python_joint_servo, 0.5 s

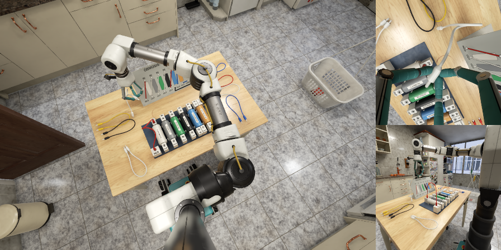R joints 97 15 -88 65 -87 96 -74, 611 17 300, 0 0 -100, 55 -83 0, 9, tips 0 -17 199, 6 5 197, -6 4 196. Torso joints 383. Base. Camera 47 -30 1122, 32 -16 -93, -44 -90 0
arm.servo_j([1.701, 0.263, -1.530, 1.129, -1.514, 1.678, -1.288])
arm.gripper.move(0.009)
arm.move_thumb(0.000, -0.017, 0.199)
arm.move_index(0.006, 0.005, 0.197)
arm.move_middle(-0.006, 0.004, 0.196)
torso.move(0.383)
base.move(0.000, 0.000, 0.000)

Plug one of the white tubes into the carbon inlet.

arm.servo_j([1.856, 0.087, -1.479, 0.833, -1.454, 1.831, -1.519])
arm.gripper.move(0.000)
arm.move_thumb(0.000, 0.004, 0.192)
arm.move_index(0.004, -0.010, 0.193)
arm.move_middle(-0.009, -0.007, 0.196)
